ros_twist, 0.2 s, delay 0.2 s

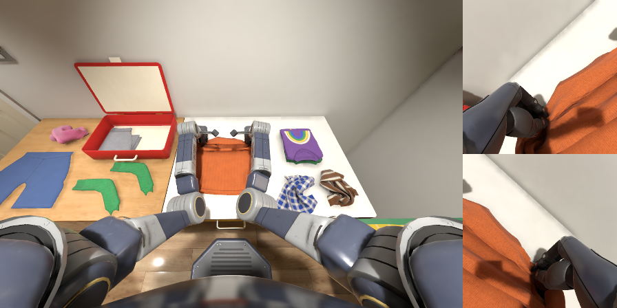R 648 -87 782, 0 0 -100, 100 9 0, 0, tips 14 45 124, 22 51 126, 4 52 126, -12 47 122, -27 49 109. L 649 146 782, 0 0 -100, -100 8 0, 0, tips 14 -41 125, 22 -51 126, 3 -52 126, -12 -47 121, -28 -49 110. Base. Head 0 54. Camera 107 0 1430, 58 0 -82, 0 -100 0

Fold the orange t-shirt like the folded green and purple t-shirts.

right_twist: {linear: {x: -0.006, y: -0.001, z: -0.001}, angular: {x: 0.00, y: 0.00, z: 0.00}}
right_gripper: {position: 0.000}
right_thumb: {thumb_x: 0.000, thumb_y: 0.000, thumb_z: 0.000}
right_index: {index_x: 0.000, index_y: 0.000, index_z: 0.000}
right_middle: {middle_x: 0.000, middle_y: 0.000, middle_z: 0.000}
right_ring: {ring_x: 0.000, ring_y: 0.000, ring_z: 0.000}
right_little: {little_x: 0.000, little_y: 0.000, little_z: 0.000}
left_twist: {linear: {x: -0.005, y: -0.001, z: -0.001}, angular: {x: 0.00, y: 0.00, z: 0.00}}
left_gripper: {position: 0.000}
left_thumb: {thumb_x: 0.000, thumb_y: 0.000, thumb_z: 0.000}
left_index: {index_x: 0.000, index_y: 0.000, index_z: 0.000}
left_middle: {middle_x: 0.000, middle_y: 0.000, middle_z: 0.000}
left_ring: {ring_x: 0.000, ring_y: 0.000, ring_z: 0.000}
left_little: {little_x: 0.000, little_y: 0.000, little_z: 0.000}
cmd_vel: {linear: {x: 0.000, y: 0.000}, angular: {z: 0.00}}
head: {pan: 0.00, tilt: 0.00}
